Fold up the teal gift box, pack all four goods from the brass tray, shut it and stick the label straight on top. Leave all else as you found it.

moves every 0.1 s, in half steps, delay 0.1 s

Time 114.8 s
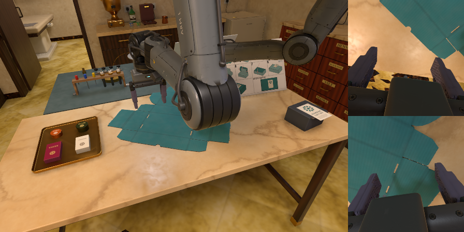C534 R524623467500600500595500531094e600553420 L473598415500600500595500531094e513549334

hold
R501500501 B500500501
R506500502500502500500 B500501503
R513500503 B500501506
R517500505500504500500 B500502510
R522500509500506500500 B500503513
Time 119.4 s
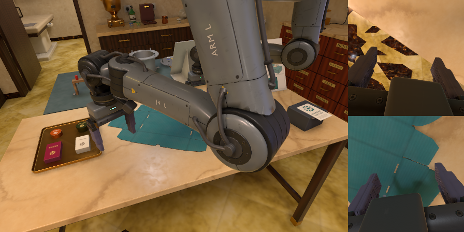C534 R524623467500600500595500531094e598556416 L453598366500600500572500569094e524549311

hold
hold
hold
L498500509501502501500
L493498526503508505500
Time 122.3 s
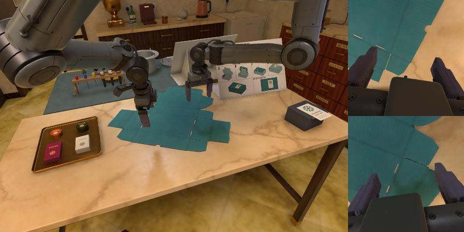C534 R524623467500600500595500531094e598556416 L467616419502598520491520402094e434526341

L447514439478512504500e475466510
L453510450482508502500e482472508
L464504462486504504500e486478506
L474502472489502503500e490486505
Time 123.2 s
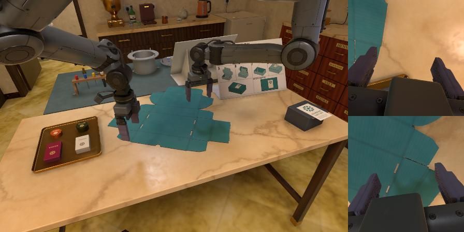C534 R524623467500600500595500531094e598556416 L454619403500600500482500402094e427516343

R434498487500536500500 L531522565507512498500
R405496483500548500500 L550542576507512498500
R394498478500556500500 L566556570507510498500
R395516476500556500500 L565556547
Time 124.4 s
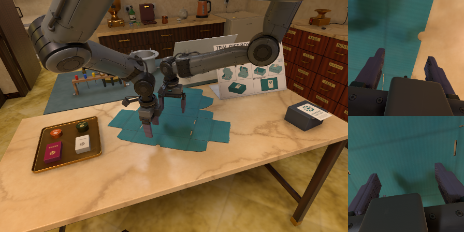C534 R492635459501600500596500473094e572555425 L471634422502600506474506404070e440527360

R501528501 L499522499
R500550500499500501500 L500544497
R500554497 L500554497
R500546497 L500552500
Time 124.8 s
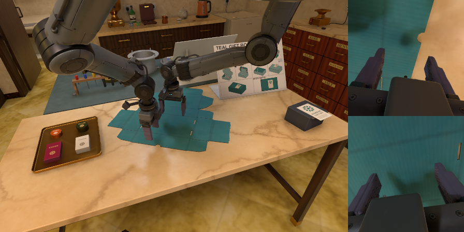C534 R492641460500600500596500474094e569554425 L471639422502600506474506404070e442529361

R500534500 L500538500
R501524499 L500522500
R505520497 L499510499
R508516497
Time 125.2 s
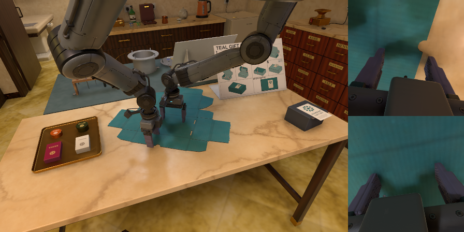C534 R492649459500600500596500474094e566553426 L471648422502600506474506404070e446532363

R510516495 L500500500
hold
hold
hold
hold
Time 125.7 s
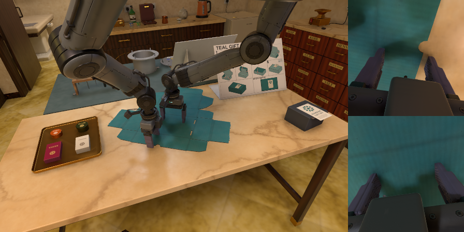C534 R492649459500600500596500474094e566553426 L471648422502600506474506404070e446532363

hold
L501500496
hold
L503500497
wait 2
R510518495 L501504499
L503508500
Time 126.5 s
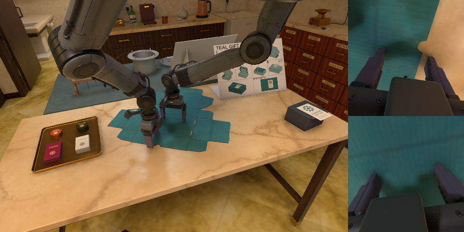C534 R492649459500600500596500474094e566553426 L471648422502600506474506404070e446532362

L505506507
R511520494 L508500515
R511522488 L510498525504500498500
R510524485 L510496522
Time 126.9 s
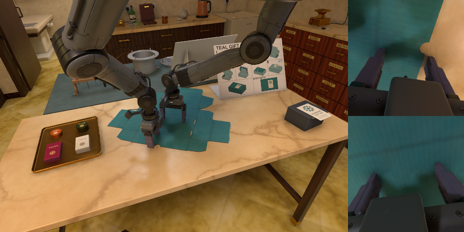C534 R492649459500600500596500474094e566553426 L471649423502600506474506404070e448533364

R510526482 L510492522504500498500
R512526481 L510486525507500498500
L508478524510500498500
L508470524514500496500
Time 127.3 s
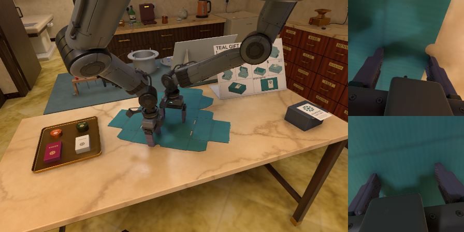C534 R492649459500600501596500474094e566553426 L472648425502600505474505404074e448533365

L510462525518500495506
L511456526522500493500
R501500501500500500500 L499508489496500502500
hold
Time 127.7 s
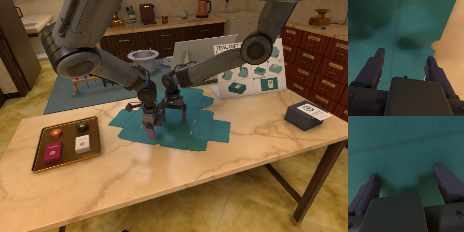C534 R493649459500600500596500474094e566553425 L473641429504599516474516405070e443530360

hold
hold
hold
R503494505500488500500 L503502500
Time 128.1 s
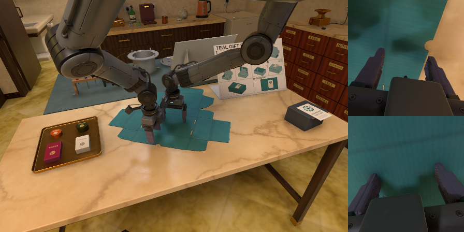C534 R493649459500600500597500474094e567553426 L472644425502600509474510404070e445531362

R502488513500472500500
R504492517500464500500
R502498518500462500500 L499502499
R503508511500474500500 L497512489496502499500
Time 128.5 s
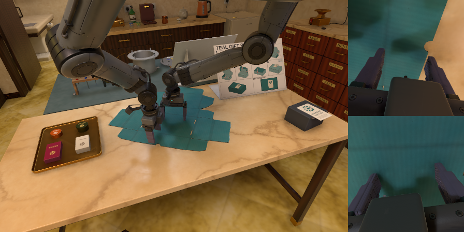C534 R493647461500600500600500491094e568554428 L472645425502600509474510404070e445531362

R503516505500488500500 L495522479492502501500
R506520500 L495524485
R508518497 L498520496
R511518497 L499512499
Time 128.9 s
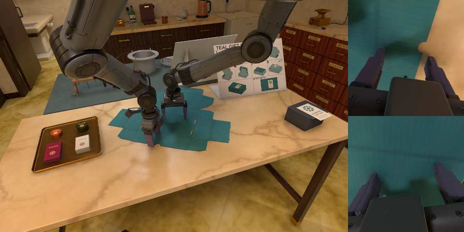C534 R494649463500600500600500504093e568553430 L471648423502600506473506404070e447532363

hold
hold
R511520494 L505504510
L508502518
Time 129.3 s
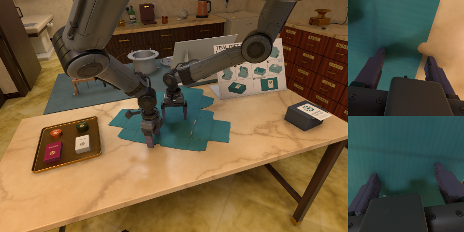C534 R494649463500600500600500504093e568553430 L471649423502600505473505404070e448533364

R512522489 L510500525505500497500
R510524485 L510498522507500498500
R512526484 L508496521
R512528481 L508496524
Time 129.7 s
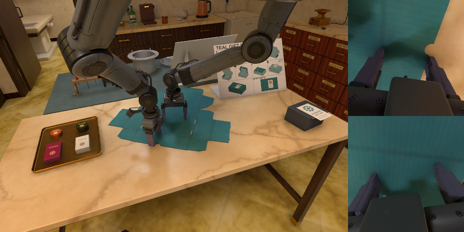C534 R494649463500600501600500504093e568553430 L472649425502600505473505404073e449533366

L508494524
L510494522508500497500
L510494522508500497506
hold
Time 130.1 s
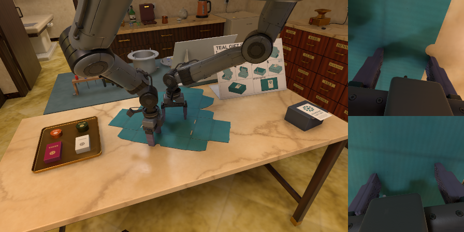C534 R494649463500600501600500504093e568553430 L472649426501600505473505404074e450533367

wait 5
L510492525
L510488528
L510478528511500497500
L510470528515500495500
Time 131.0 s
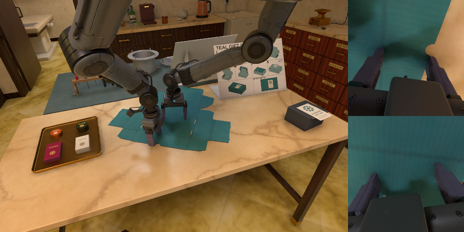C534 R494649463500600501600500504093e569554430 L472649426501600504473505404074e450533367

L511462523519500493500
L511454526522500493500
L512452529524500492500
L512456529524498492500
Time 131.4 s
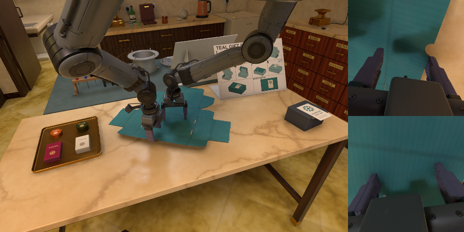C534 R494649462500600501600500504094e569554430 L472642427503599513472514405073e444531361

R510526485 L508472521
R511524488 L506490508508500497500
R511522491 L501502493501500499500
R511520497 L492510482497500500500
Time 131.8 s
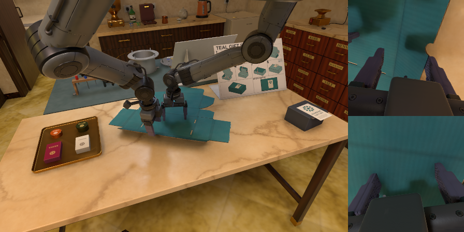C534 R494649462500600501600500504094e568554430 L473637429506597521473522406071e440529356

L465518482495500503500
L439524494496500502500
L429526504496500502500
L434526505496500502500
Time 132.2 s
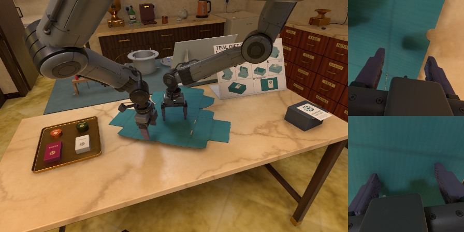C534 R494649462500600500600500504094e568553430 L465640427506598519473520406070e439528356

L462516504497500500500
hold
hold
hold
